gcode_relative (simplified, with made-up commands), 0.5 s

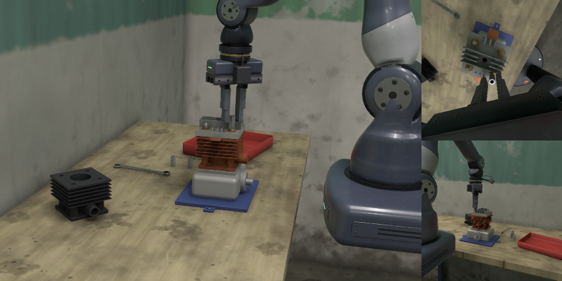R 383 -79 953, 1 0 -100, -81 -58 -1, 21. Base. Camera 203 1101 1238, 18 -94 -27, -98 -20 3

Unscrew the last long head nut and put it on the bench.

G91 G1 X0.8 Y0.3 Z-0.6 A0.5 B0.0 C-57.9 S21.1
